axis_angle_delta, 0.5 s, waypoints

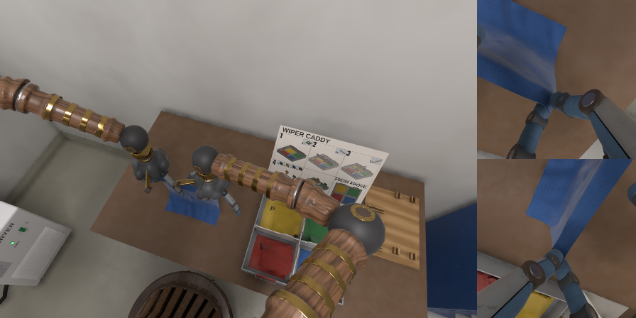R 553 -65 175, 0 0 -100, 95 -31 0, 0, tips 0 -2 180, 116 0 177, -5 11 183, -115 0 177. L 553 164 174, 0 1 -100, -95 31 0, 0, tips 0 2 175, 115 0 177, 6 -11 180, -116 0 177. Base. Camera 257 -259 1090, 45 15 -88, 31 -95 0

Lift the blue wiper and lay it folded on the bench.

right position: 6.8 -0.1 -5.4; rotation: -0.08 -0.99 -0.07 0.3; gripper: 0.0; thumb: 0.0 3.2 -2.3; index: 0.0 0.0 0.0; middle: 0.5 -5.0 -4.2
left position: 6.8 0.0 -5.4; rotation: -0.04 -0.93 0.37 0.2; gripper: 0.0; thumb: 0.0 -2.3 -1.8; index: 0.0 0.0 0.1; middle: -0.6 4.4 -3.7
base: 0.0 0.0 0.0
